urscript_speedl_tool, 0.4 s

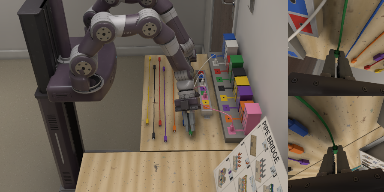R 139 1007 1093, 8 77 -63, 93 -29 -24, 11. L 169 1002 1569, 10 81 57, -100 9 4, 11. Base. Camera 1049, -3 61 79, 100 5 0

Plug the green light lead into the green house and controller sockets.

speedl(in_tool([0.052, 0.015, -0.138, -0.38, 0.20, 0.89]), a=5) # right
rq_move(255) # right
speedl(in_tool([-0.020, -0.050, -0.075, 0.32, 0.36, -0.38]), a=5) # left
rq_move(255) # left
set_base([0.000, 0.000, 0.000])
